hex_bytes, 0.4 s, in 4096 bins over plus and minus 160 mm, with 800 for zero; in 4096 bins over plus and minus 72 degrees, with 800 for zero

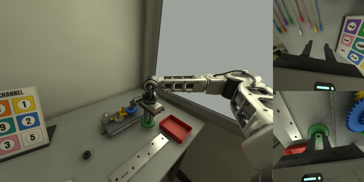R 62 363 359, 0 100 0, -61 0 79, 23. L -479 231 56, -1 100 -1, -24 0 97, 40. Base. Camera 414, 0 47 88, 100 0 0

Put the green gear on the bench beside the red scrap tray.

7FA7F9927800800800E10800802804800800800A21800800800
